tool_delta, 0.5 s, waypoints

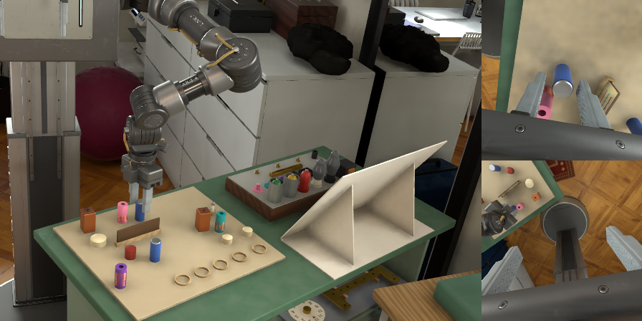R -385 416 1298, 0 100 0, -94 0 -34, 110. L -152 868 1389, 1 100 0, 71 0 -71, 41. Base. Camera 925, 6 46 89, 99 -12 0

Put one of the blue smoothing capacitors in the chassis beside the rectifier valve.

R500500500 L500500510500500500460 B500500500
